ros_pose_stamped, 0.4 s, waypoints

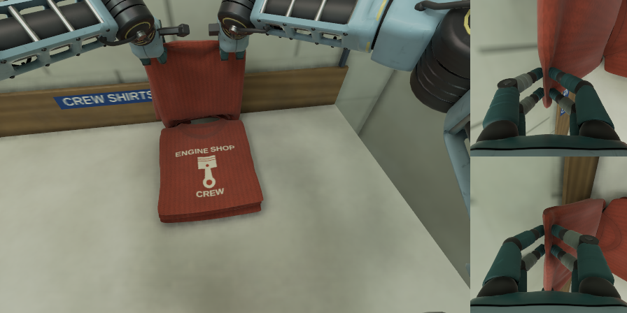R 727 -87 326, 80 1 -60, -60 0 -80, 2, tips 17 -9 132, 19 9 129, -19 9 130, -19 -10 131. L 727 96 326, 80 0 -60, -60 0 -80, 2, tips 20 5 130, 19 -13 131, -19 -12 131, -19 7 130. Base. Head -9 49. Camera 133 -12 576, 65 -10 -75, -15 -99 0
right_pose: {position: {x: 0.7274, y: -0.0867, z: 0.3258}, orientation: {x: -0.633, y: 0.632, z: -0.314, w: 0.319}}
right_gripper: {position: 0.0019}
right_thumb: {thumb_x: 0.0174, thumb_y: -0.0089, thumb_z: 0.1316}
right_index: {index_x: 0.0186, index_y: 0.0092, index_z: 0.1295}
right_middle: {middle_x: -0.0186, middle_y: 0.0095, middle_z: 0.1298}
right_ring: {ring_x: -0.0186, ring_y: -0.0096, ring_z: 0.1315}
left_pose: {position: {x: 0.7272, y: 0.0960, z: 0.3258}, orientation: {x: -0.633, y: 0.632, z: -0.316, w: 0.317}}
left_gripper: {position: 0.0021}
left_thumb: {thumb_x: 0.0198, thumb_y: 0.0053, thumb_z: 0.1298}
left_index: {index_x: 0.0186, index_y: -0.0130, index_z: 0.1314}
left_middle: {middle_x: -0.0186, middle_y: -0.0124, middle_z: 0.1314}
left_ring: {ring_x: -0.0186, ring_y: 0.0067, ring_z: 0.1302}
base: {forward: 0.0000, left: 0.0000, turn_left: 0.000}
head: {pan: -0.152, tilt: 0.851}

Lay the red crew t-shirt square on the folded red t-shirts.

right_pose: {position: {x: 0.6092, y: -0.0873, z: 0.2120}, orientation: {x: -0.655, y: 0.654, z: -0.263, w: 0.271}}
right_gripper: {position: 0.0000}
right_thumb: {thumb_x: 0.0188, thumb_y: 0.0216, thumb_z: 0.1114}
right_index: {index_x: 0.0186, index_y: -0.0293, index_z: 0.1004}
right_middle: {middle_x: -0.0186, middle_y: -0.0288, middle_z: 0.1004}
right_ring: {ring_x: -0.0186, ring_y: 0.0310, ring_z: 0.0988}
left_pose: {position: {x: 0.6091, y: 0.0955, z: 0.2123}, orientation: {x: -0.652, y: 0.655, z: -0.272, w: 0.268}}
left_gripper: {position: 0.0000}
left_thumb: {thumb_x: 0.0189, thumb_y: -0.0213, thumb_z: 0.1111}
left_index: {index_x: 0.0186, index_y: 0.0291, index_z: 0.0995}
left_middle: {middle_x: -0.0186, middle_y: 0.0289, middle_z: 0.0999}
left_ring: {ring_x: -0.0186, ring_y: -0.0312, ring_z: 0.0987}
base: {forward: 0.0000, left: -0.0002, turn_left: 0.000}
